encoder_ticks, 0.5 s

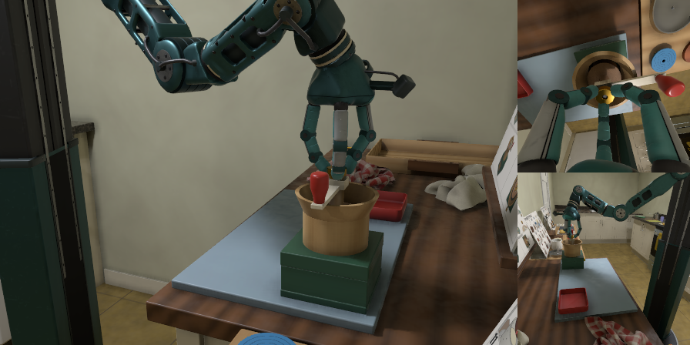R joints 44 43 74 37 -98 123, 509 -323 211, 0 0 -100, -91 -42 0, 21, tips 0 -18 152, 18 10 152, -16 9 152. Torso joints 825. Base. Camera 410 -966 380, -3 96 -27, 100 2 -2
2551,2540,2887,2472,929,3448,21,0,-18,152,18,10,152,-16,9,152,825,0,0,2048

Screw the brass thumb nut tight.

2502,2467,3037,2195,1072,3905,7,0,9,135,-15,-8,127,17,-10,127,825,0,0,2048
